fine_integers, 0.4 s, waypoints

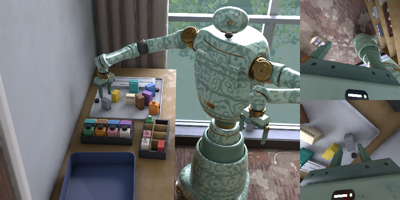R 501 -480 105, 0 0 -100, 100 4 0, 47. L 284 357 217, 0 0 -100, 0 -100 0, 110. Base. Camera 1517 1092 1352, -53 -62 -57, -76 65 0
50149,-47976,10458,21756,22643,53,4710,28418,35744,21685,31415,14,-14,11000,0,0,0

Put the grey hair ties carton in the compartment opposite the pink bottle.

50138,-47929,5965,21963,22536,44,4710,28422,35764,21679,31416,13,-7,11000,-4,-4,-2
